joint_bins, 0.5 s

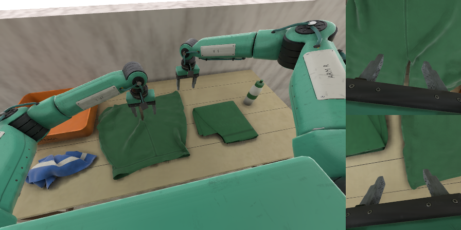R joints 101 32 -115 81 -77 72 -136, 684 -208 169, -1 1 -100, 0 100 1, 77. L joints 72 22 -75 103 -105 101 75, 537 30 175, 1 0 -100, 4 100 0, 77. Torso joints 673. Base. Head -12 52. Camera 130 -16 657, 60 -13 -79, -21 -98 0

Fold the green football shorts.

112 106 133 78 132 130 99 175 127 101 108 138 124 121 180 172 128 128 128 128 128 128
